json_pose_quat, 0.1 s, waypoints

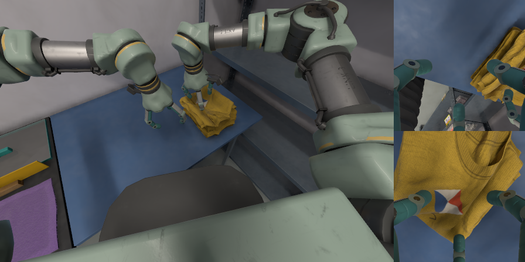R 545 -121 139, 11 -18 -98, -40 89 -21, 80, tips 0 -49 147, 41 24 147, -42 24 147. L 444 13 164, 9 -19 -98, 99 -8 10, 80, tips 0 48 147, 41 -24 147, -42 -25 147. Base. Head -12 54. Camera 98 -15 551, 57 -12 -82, -20 -98 0
{"right": {"position": [0.545, -0.121, 0.139], "rotation": [0.033, -0.211, 0.972, -0.100], "gripper": 0.080, "thumb": [0.000, -0.049, 0.147], "index": [0.041, 0.024, 0.147], "middle": [-0.042, 0.024, 0.147]}, "left": {"position": [0.444, 0.013, 0.164], "rotation": [0.101, 0.733, 0.672, -0.032], "gripper": 0.080, "thumb": [0.000, 0.048, 0.147], "index": [0.041, -0.024, 0.147], "middle": [-0.042, -0.025, 0.147]}, "base": [0.000, 0.000, 0.000], "head": [-0.202, 0.950]}

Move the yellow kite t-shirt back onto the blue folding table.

{"right": {"position": [0.547, -0.125, 0.158], "rotation": [0.034, -0.211, 0.972, -0.101], "gripper": 0.082, "index": [0.042, 0.024, 0.147]}, "left": {"position": [0.444, 0.013, 0.165], "rotation": [0.104, 0.732, 0.673, -0.029], "gripper": 0.081, "index": [0.042, -0.024, 0.147], "middle": [-0.043, -0.024, 0.147]}, "head": [-0.204, 0.950]}
